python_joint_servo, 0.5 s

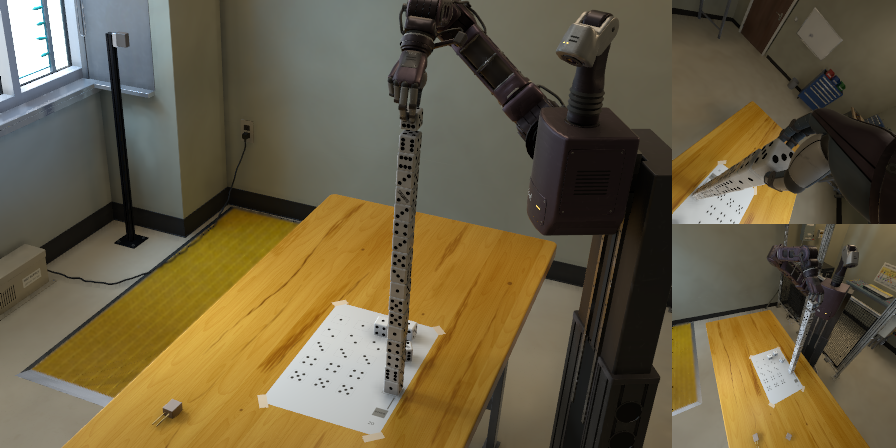R joints 135 38 -94 105 127 -67 6, 389 -10 677, 0 0 -100, 42 91 0, 32, tips 12 14 104, 20 59 106, 5 59 105, -8 36 47, -18 35 42. Torso joints 881. Base. Camera 661 1537 1261, -7 -88 -47, -100 7 2
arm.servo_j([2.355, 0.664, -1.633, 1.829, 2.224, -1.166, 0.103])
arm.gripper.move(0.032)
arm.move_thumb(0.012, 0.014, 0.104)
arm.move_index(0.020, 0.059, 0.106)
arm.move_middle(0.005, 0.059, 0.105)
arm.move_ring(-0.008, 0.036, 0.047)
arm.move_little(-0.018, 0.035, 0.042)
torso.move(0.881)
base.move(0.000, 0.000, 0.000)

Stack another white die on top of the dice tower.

arm.servo_j([2.358, 0.675, -1.648, 1.878, 2.180, -1.124, 0.153])
arm.gripper.move(0.018)
arm.move_thumb(0.013, 0.030, 0.101)
arm.move_index(0.019, 0.052, 0.104)
arm.move_middle(0.004, 0.050, 0.103)
